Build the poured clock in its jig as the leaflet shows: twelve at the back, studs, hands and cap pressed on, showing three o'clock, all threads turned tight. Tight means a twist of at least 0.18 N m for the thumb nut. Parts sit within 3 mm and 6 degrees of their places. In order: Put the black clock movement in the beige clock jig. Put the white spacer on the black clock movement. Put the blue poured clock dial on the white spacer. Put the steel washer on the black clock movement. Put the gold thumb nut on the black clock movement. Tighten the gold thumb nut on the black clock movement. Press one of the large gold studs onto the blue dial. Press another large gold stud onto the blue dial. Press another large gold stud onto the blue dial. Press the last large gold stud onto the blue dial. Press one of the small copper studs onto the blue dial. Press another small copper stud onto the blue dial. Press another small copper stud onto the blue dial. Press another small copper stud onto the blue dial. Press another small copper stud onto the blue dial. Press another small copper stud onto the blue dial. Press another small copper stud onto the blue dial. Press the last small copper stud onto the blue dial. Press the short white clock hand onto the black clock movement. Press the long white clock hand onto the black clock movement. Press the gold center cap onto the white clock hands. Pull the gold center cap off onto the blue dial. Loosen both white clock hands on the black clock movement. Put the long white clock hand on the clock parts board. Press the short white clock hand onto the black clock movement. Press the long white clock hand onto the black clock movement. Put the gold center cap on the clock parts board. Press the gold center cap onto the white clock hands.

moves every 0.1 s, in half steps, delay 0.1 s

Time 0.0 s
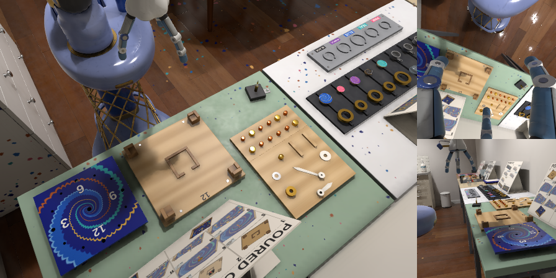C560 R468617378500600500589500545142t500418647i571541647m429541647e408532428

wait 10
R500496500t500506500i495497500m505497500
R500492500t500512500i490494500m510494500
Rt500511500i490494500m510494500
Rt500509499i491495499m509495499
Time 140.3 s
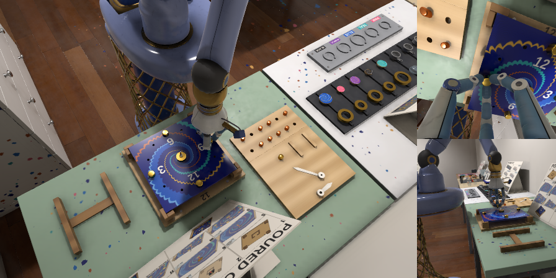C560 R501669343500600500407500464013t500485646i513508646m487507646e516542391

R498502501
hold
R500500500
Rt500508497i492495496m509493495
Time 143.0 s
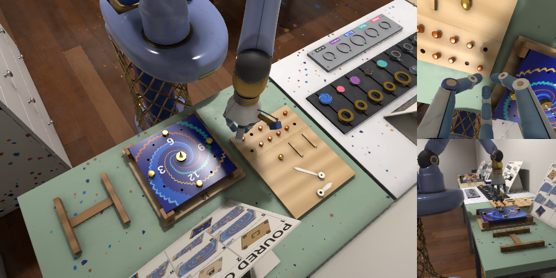C560 R524668348500600500407500464018t500482647i515509646m485508647e524544403

R509524503
R502508499
hold
hold
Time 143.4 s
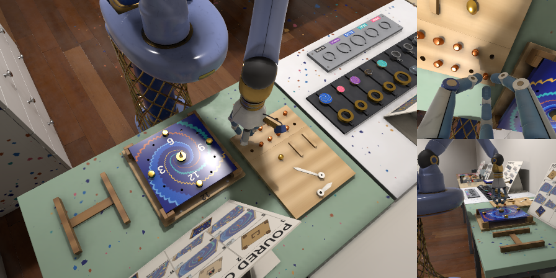C560 R526672349500600500407500464019t500483647i515509646m485509647e528547402

hold
R499510503
R499520504t500504500i498499500m502499500
R499524503t500506500i496498500m504498500
R500520500t500506500i496497500
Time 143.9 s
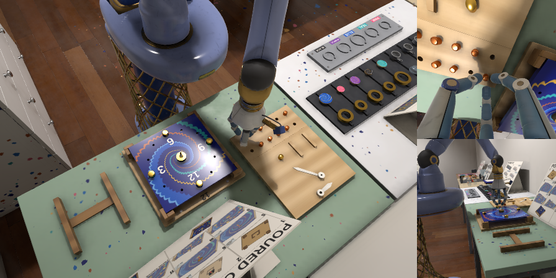C560 R526674349500600500407500464018t500483647i515509647m485509647e528548401

R500512500i496497500m504497500
Rt500503498i497498498m503498498
Rt500506497i494496496m507496496
Ri494497496m507496496
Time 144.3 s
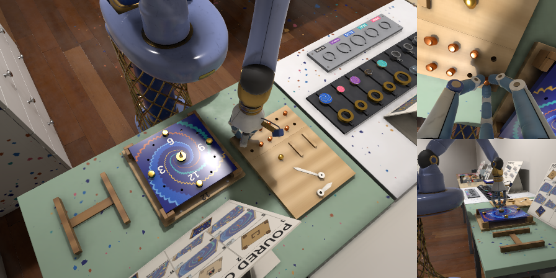C560 R526677349500600500407500464010t500488647i511506647m488507647e529550399

Rt500506497i494497497m507496496
hold
R497496499
R497478497
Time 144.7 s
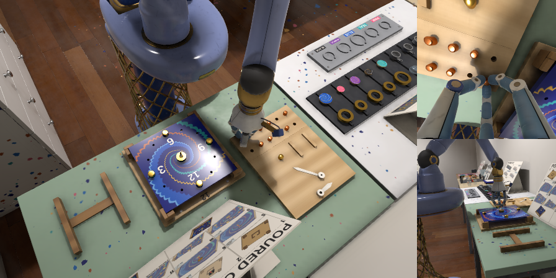C560 R526677349500600500407500464008t500489646i510506646m489507646e529550399

R491460490
R466452467
R438454438i493496496m507495496
R418468419t500507497i492496496m508494496e473502450
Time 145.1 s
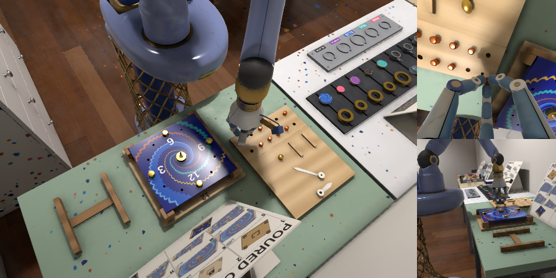C560 R522670346500600500407500464008t500489646i510506646m489507646e525546400

R409484411t500506497i493497496m507495496
R405494406i494497497
R406498408
R409498413m508495496
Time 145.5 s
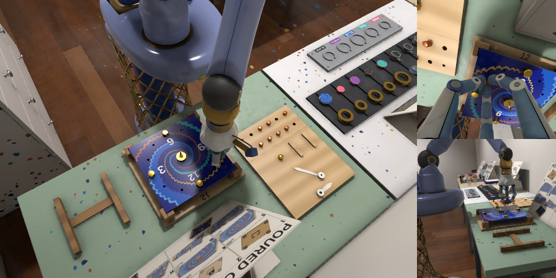C560 R506665330500600500407500464008t500490646i510506645m489507646e519548386

R418500419i493496496m509494495
R436500436t500507497i491495496m510493495
R457500457t500508496i491495495m510493494
R479498479t500506497i493496496m508494495
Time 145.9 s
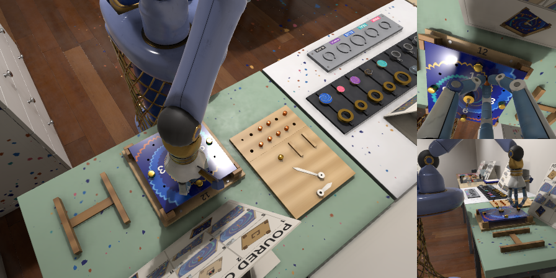C560 R487665311500600501407501464007t500490646i510506646m489507646e510554371

Rt500505497i494497497m507495496
R500500500
hold
hold
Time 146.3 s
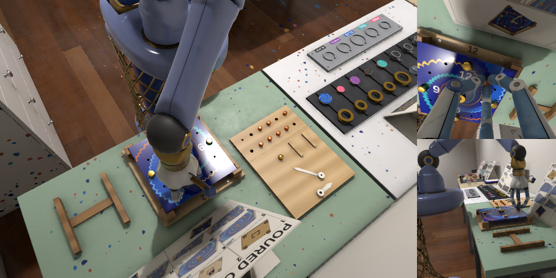C560 R483665307500600500407500464008t500489646i510506646m489507646e509555369

hold
hold
R501506502
R499510503
R498514501
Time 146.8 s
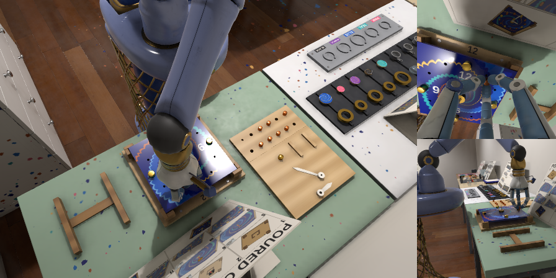C560 R483666308500600500407500464008t500489646i510506646m489506646e509555369

R498514501
R500514500
R500512500
R500506500
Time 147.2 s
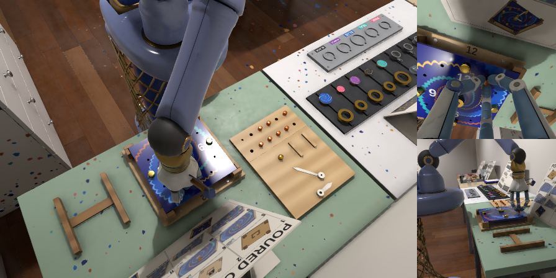C560 R483669308500600500407500464008t500489646i510506646m489506646e509557368

hold
hold
R500504500t500511495i488494493m513492492
R500508500t500517491i480489487m521487485e508508498
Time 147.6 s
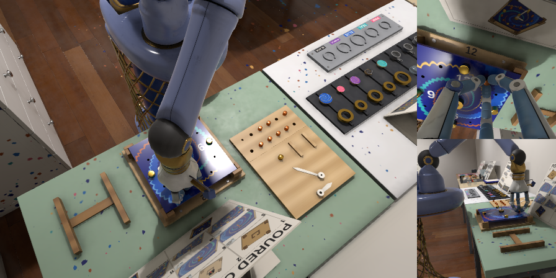C560 R483670308500600500407500464008t500489646i510506646m489506646e509557367

R500514500t500520489i477487484m524485482
R500518500t500520487i476487482m526485480
Rt500522486i473486479m528483477
Rt500518489i478488484m524486483
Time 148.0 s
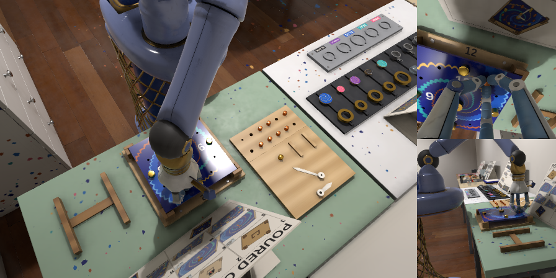C560 R483671308500600500407500464005t500491645i509505645m489506645e510559367

R500506500t500506497i492496496m509495496
R500498500t500499500i501500500m500500501
R500496500t500498500i501501500m499500500
Rt500498500i501501500m499501500
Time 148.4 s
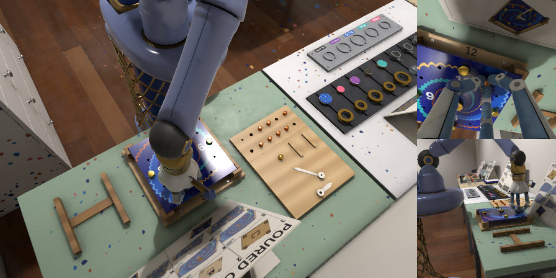C560 R483671308500600500407500464008t500489646i511505645m488507646e510558367

Rt500498500i501501500m498501499
Rt500497500i502501500m498501499
Rt500498500m498501499
Rt500497500m499501500
R500496500i501501501m500500501
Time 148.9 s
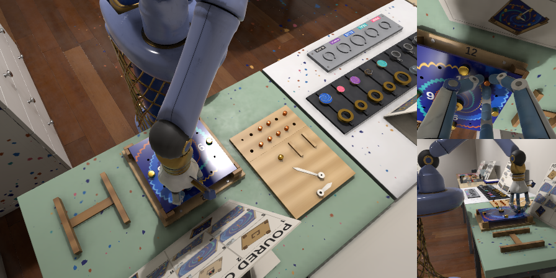C560 R483671308500600500407500464013t500486646i513507645m486508645e509558367

R503480503500502500500t500498501i502501501m500500501
R511464509500506500500t500498501i502502501m500500501
R543458528500514500500
R574462548500520500500t500499500m499500500
